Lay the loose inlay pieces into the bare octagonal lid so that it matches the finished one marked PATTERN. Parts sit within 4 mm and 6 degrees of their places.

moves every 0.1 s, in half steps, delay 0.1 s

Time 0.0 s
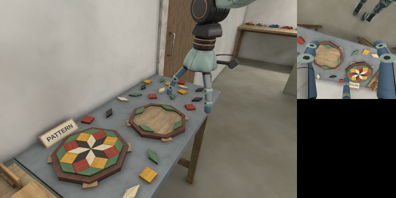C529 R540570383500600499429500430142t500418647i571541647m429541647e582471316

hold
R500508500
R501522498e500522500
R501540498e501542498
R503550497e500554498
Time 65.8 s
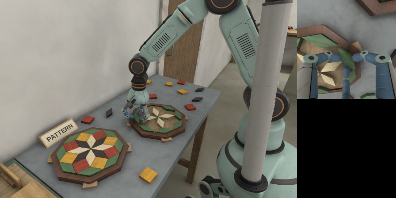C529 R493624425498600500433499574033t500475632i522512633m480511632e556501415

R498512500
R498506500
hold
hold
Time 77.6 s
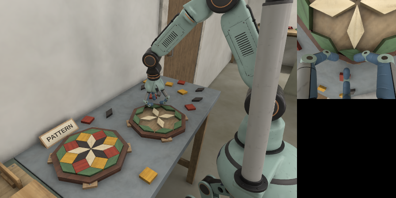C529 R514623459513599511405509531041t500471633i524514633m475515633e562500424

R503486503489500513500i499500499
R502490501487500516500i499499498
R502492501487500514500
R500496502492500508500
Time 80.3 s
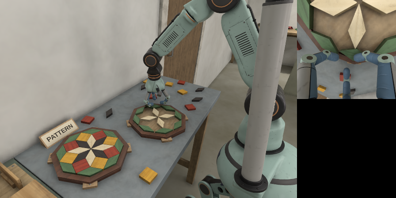C529 R515623459512599511405508530041t500471633i524514631m475515633e562500424

R500482502499500502500
R502484500492500508500i500500499
R502490501487500514500
R501492504485500514500i499500499
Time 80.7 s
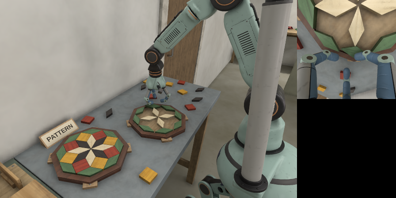C529 R515620459508599507405505530042t500471633i525515633m475515633e565499424

R500494502488500511500
R500496500494500508500
hold
hold
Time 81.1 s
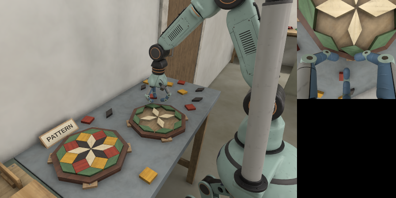C529 R515619459500600500404500530042t500471633i525515633m475515633e568497424

hold
hold
R502504500511500485500
R503510497522500474500
R500514498518500481500
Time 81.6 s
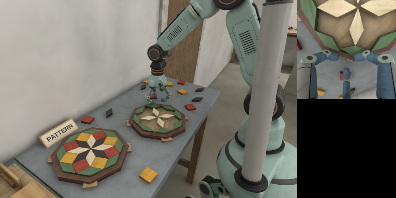C529 R515620459507600506405505530042t500471633i525515633m475515633e567498424

R500516500
R502512500
hold
hold
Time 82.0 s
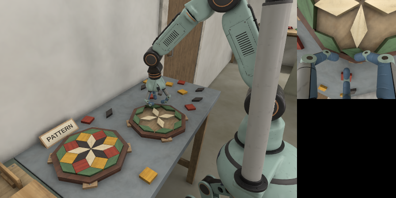C529 R516623459513599511405509530042t500471633i525515633m475515633e563500424

R500500500
hold
R500504500
R500506500
R500508500
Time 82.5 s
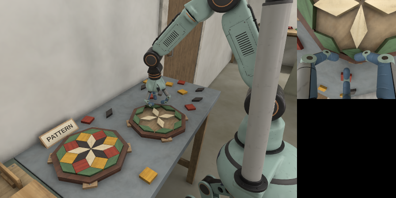C529 R516623459513599511405509530042t500471633i525515633m475515633e563500424

hold
R500506502
hold
hold
R502494501i501501502
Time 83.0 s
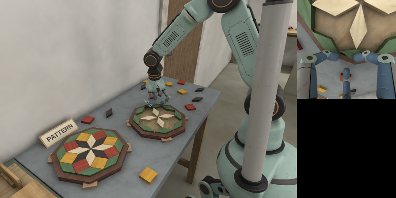C529 R515623459512599511405508530041t500471633i524514631m475515633e562500424

R502482501
R500482502495500505500
R500488500489500513500
R502490501487500516500
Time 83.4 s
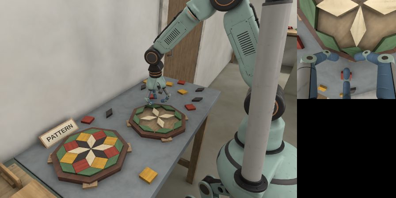C529 R516620459508599507405505530042t500471633i525515633m475515633e566498424

R502492501487500514500
R500496502492500508500
R500498502495500505500
hold
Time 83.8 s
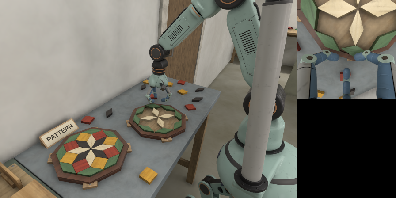C529 R516619459501600500404501529042t500471633i525515633m475515633e568497424

hold
hold
R491508471489498497500
R482516447478498495500
